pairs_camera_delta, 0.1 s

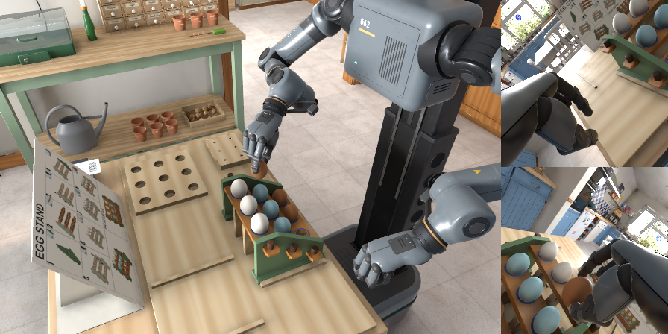R 21 -7 955, -17 91 38, -52 24 -82, 24, tips 16 18 124, 26 72 125, 6 45 64, -14 43 56. L 245 222 759, -11 78 61, 98 0 18, 10, tips 17 -27 123, 25 -64 125, 6 -44 75, -13 -40 66. Base. Camera 812, -2 -77 -63

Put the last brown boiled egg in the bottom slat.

R: position x=+44 y=+26 z=-17 rotation rx=-0.2 ry=-1.6 rz=-2.0 grip=-15 thumb thumb_x=+1 thumb_y=+11 thumb_z=-2 index index_x=-1 index_y=-11 index_z=-2 middle middle_x=+0 middle_y=+0 middle_z=+0 ring ring_x=+0 ring_y=+0 ring_z=+0 | L: position x=+0 y=+0 z=+0 grip=-1 thumb thumb_x=+0 thumb_y=+0 thumb_z=+0 index index_x=+0 index_y=-1 index_z=+0 middle middle_x=+0 middle_y=+0 middle_z=+0 ring ring_x=+0 ring_y=+0 ring_z=+0 | base forward=+0 left=+0 turn_left=+0.0
